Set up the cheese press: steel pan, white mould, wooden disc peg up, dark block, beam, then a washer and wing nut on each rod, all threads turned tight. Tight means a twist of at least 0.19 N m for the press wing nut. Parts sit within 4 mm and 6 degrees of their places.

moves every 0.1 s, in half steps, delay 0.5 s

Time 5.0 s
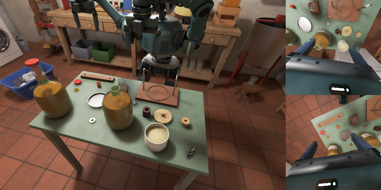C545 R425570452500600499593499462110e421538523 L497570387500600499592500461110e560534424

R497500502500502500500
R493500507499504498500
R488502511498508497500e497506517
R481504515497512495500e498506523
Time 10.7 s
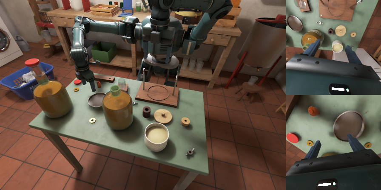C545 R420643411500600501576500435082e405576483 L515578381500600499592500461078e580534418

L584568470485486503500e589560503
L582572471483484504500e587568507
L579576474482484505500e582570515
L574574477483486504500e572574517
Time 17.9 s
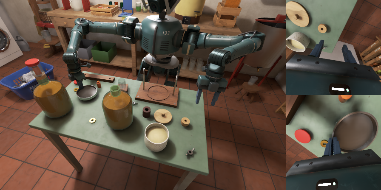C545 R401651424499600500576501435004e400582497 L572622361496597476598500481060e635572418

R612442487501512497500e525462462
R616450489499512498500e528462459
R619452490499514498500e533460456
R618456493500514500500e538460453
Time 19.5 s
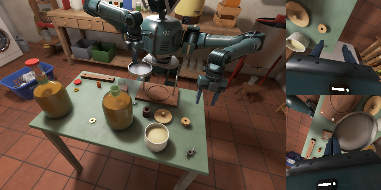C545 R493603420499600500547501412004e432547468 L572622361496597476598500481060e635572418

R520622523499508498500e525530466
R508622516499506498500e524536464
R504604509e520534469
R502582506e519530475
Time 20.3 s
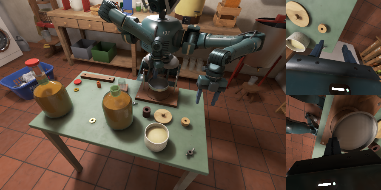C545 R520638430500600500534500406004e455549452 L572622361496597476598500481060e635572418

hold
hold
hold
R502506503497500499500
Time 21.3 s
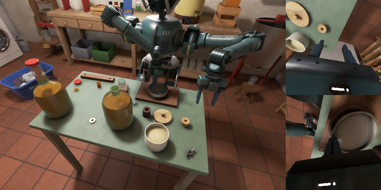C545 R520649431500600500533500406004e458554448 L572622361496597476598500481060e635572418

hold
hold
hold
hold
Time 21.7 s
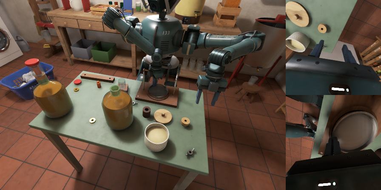C545 R520653432501600499534499406004e460556447 L572622361495597476598500481060e635572418

R500478500 L483506490502498499500
R499450503 L464512479504496499470
R486420512499494503500 L439518464509490499500
R470402523499490506500 L422522452513486498500
R443408534499486506500e438450561 L409526448516482499500
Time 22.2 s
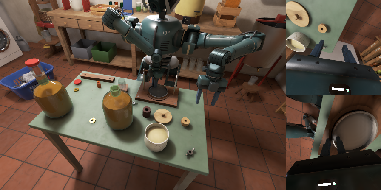C545 R520654432501600499533499406020e460556447 L572622361495597476598500481060e635572418

R416426540499482506500 L405528446517480500500
R394446536498480508500 L404526444517480500500
R380464523497478509500 L407526444517480500500
R374478510497476509500e402512583 L421522454513484501500
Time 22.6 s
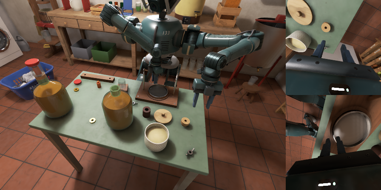C545 R519643433500600499535499406020e456551451 L564625356497598480599500485046e627568412

R373486501497476509500e409522583 L440518465507490500500
R372490492495476511500e414534584 L463510477503496501500
R370494486494476509500e423544583 L481504489
R371498481494476509500e432550582 L494502494
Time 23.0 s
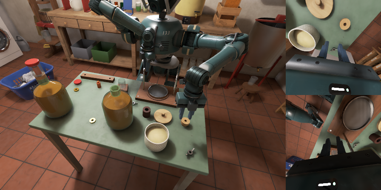C545 R502626441496600496547499412020e439543466 L544631345500600493600500499030e600568399

R372498478494476509500e446550577
R370500475496478508500e455552573
R370500475496480508500e463552566
R371502476496482508500e471550558
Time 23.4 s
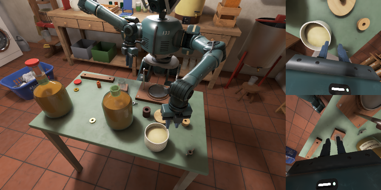C545 R475622441491599491562499422020e419548484 L530635337500600500600500508030e578575394

R371502476494484506500e480544549
R372504478496488505500e487536538
R378506483e491528526
R402508491
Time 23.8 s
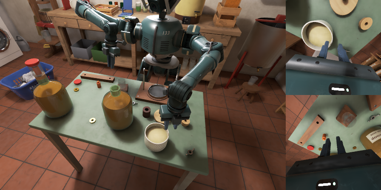C545 R448621436488598485575499434020e406559502 L529635337500600500600500507030e577575394

R433508497
R466504499
hold
hold
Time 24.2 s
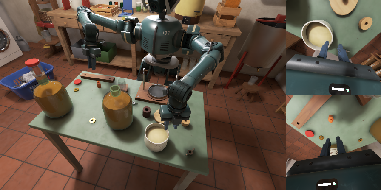C545 R420621431487597479582499443020e401569513 L529635337500600500600500507030e577575394

hold
L496520498500498500500
L491540497
L493544497
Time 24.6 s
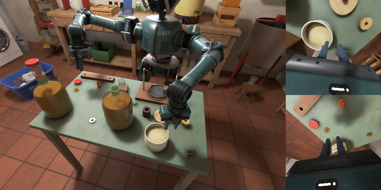C545 R405622430486597479583500444020e400572516 L529635336500600500600500507030e577575394

L497534499
L500528500
L500524500
L500518500
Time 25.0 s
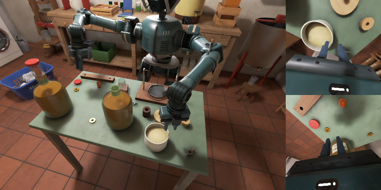C545 R405622430486597479583500444020e400572516 L528638336500600500600500508030e577576394

L500512500
hold
L500502500
L500500500500500500470
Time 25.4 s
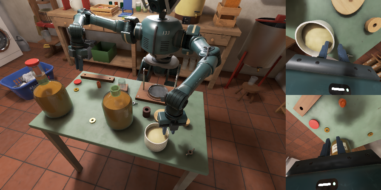C545 R405622430486597479583500444020e400572516 L528645336500600500600500508030e576580394

hold
hold
hold
hold
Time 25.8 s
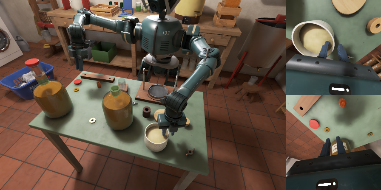C545 R405622430486597479583500444020e400572516 L528648336500600500600500508030e576582393

hold
hold
hold
L500482500
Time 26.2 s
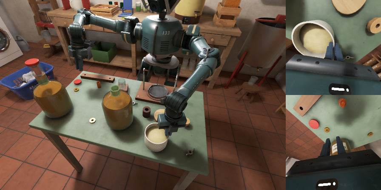C545 R405622430486597479583500444020e400572516 L528648336500600500600500508003e576582393

L501462504
R500500500500498500500 L500442522500506500500e523458509
L503434544499514503500e546446510
L508434565501526504500e562442514
L508442577501534504500
L505452583501538502500
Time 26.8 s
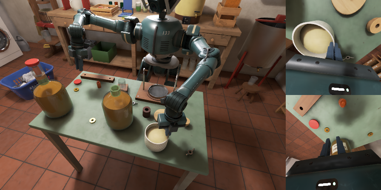C545 R405622430486597479583500444020e400572516 L528647336500600500600500508002e576581393

L505460586501540502500
L503470587501542502500
L502480588501544502500
L502490588501546502500
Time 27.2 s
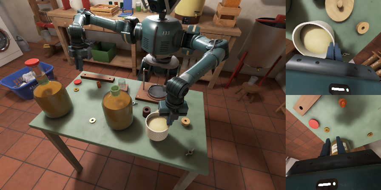C545 R405622430486597479583500444020e400573516 L529635345501600500600499497002e584571396

L502498588501544502500e533490514
L502508588502544503500e529494511
L503516590502542503500e524502508
L503522590501538502500e521504505
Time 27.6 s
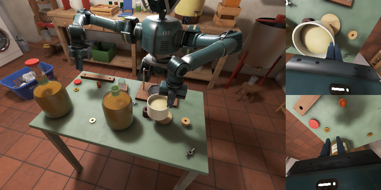C545 R405622430486597479583500444020e400573516 L531627363501600500595499468002e596564399

L504526589501534502500e512504504
L505524576501526502500
L505518557503516501500
L502512535
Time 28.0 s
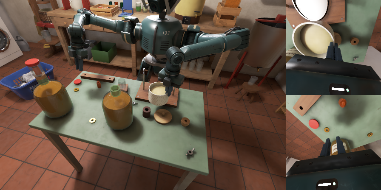C545 R405622430486597479583500444020e400572516 L531627383501600499578499438002e603562402

L501504519503502501500
L500500507
hold
L500496500502500503500
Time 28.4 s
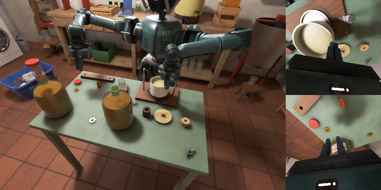C545 R405622430486597479583500444020e400572516 L533633401501600498560498420002e606563403

L500496500
hold
hold
L497500502504500502500
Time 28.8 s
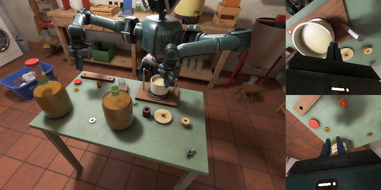C545 R405622430486597479583500444020e400572516 L533635407501600499557499418002e606563403

L495504503
L494512502
L498520501
L500520500
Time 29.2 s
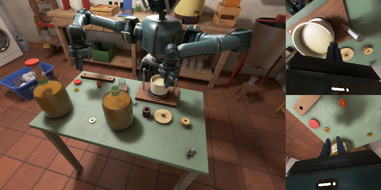C545 R405622430486597479583500444020e400572516 L533635406500600500557499418002e607564403

L501516502
L498508501
L498508501500500500519
hold
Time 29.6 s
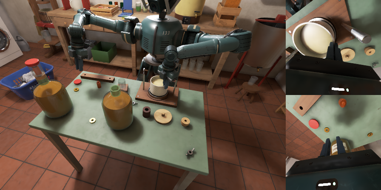C545 R405622430486597479583500444020e400572516 L532637407500600500557500418002e606565402

hold
hold
hold
hold
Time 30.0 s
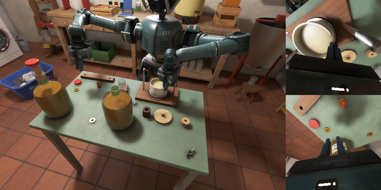C545 R405622430486597479583500444020e400572516 L532641407500600500557500418002e605567401

L501480502e504486507
L501462497e507480510
L496464483500496500500e504486507
L493480464500488500519e496496501
L488496443500466500500e488500496
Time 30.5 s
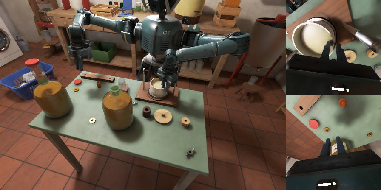C545 R405622430486597479583500444020e400572516 L532641407500600500557500418021e605567401

L485508431500444500500e483502492
L486516430500430500500e477504491
L489518430500424500500e477504491
L492522431499422498500
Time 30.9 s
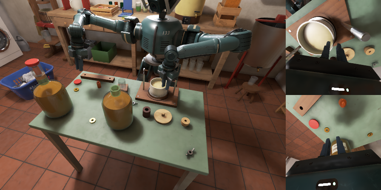C545 R405622430486597479583500444020e400572516 L532636405500600500558501419021e606564402

L495524431497428499500
L497524439498442501500
L499520448498456501500
L501514466499474498500
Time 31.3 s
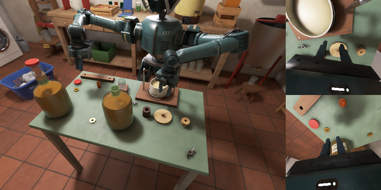C545 R405622430486597479583500444020e400573516 L529636391499600501584501446040e602564401

L499506481
L500502493
hold
hold
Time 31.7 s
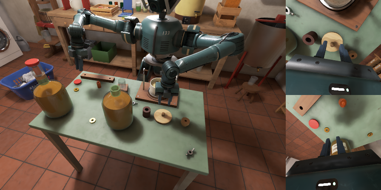C545 R405622430486597479583500444020e400572516 L528641377499600500600501496040e598567399

hold
hold
L499520498
L498538497500498500500
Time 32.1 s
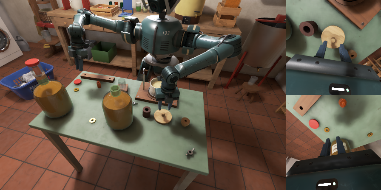C545 R405622430486597479583500444020e400572516 L527643371500600500600500508040e595568398

L499542498e491512494
L500536500e492510496
L498530501e495512496
L500528500e498512497
L500520500
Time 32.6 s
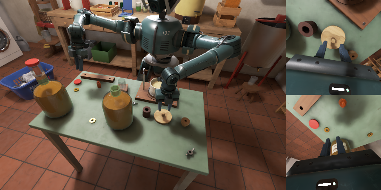C545 R405622430486597479583500444020e400572516 L527646371500600500600500508040e595569397

L500512500
hold
L500502500
L500500500500500500460
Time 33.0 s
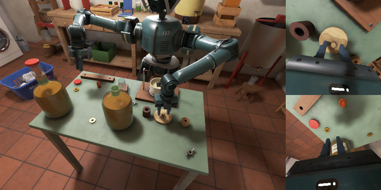C545 R405622430486597479583500444020e400573516 L527654371500600500600500509040e594572396

hold
hold
hold
hold
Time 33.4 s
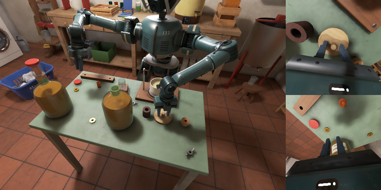C545 R405622430486597479583500444020e400572516 L527656371500600500600500509040e593574396

hold
hold
hold
L500480500
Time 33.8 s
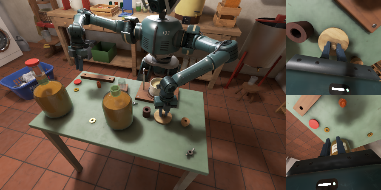C545 R405622430486597479583500444020e400572516 L527656371500600500600500509018e593574396

L501454502
L505422514
L510402529
L510396551e533446528
L509404571e533446531
L501424591e525452529
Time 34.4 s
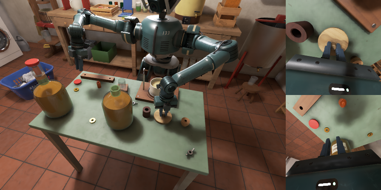C545 R405622430486597479583500444020e400572516 L527655371500600500600500509017e593573396

L489446606501502502500e511462524
L479474615e494468516
L475496613e477474508
L479512598502500499500e472478505
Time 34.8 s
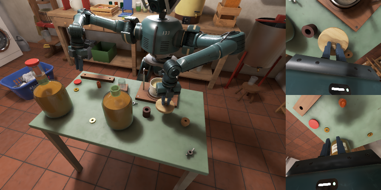C545 R405622430486597479583500444020e400572516 L529635377500600500600500509017e599564400

L488516576
L495514547
L497508521
L498502508
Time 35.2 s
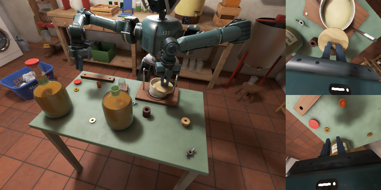C545 R405622430486597479583500444020e400572516 L528623400499600499600501508017e602555406

L499500503
hold
hold
hold
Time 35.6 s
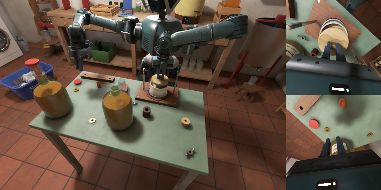C545 R405622430486597479583500444020e400572516 L525626416500600500600500508017e597551406

L499504498
L499510498503500501500
L499512498
L500512500
L500512500
L500512500
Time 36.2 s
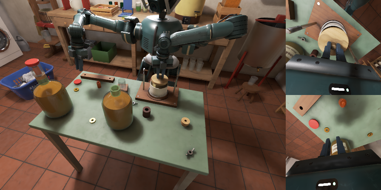C545 R405622430486597479583500444020e400572516 L525626417500600500600500508017e597551406

L500510500
L500510500
L500512500
L500512500
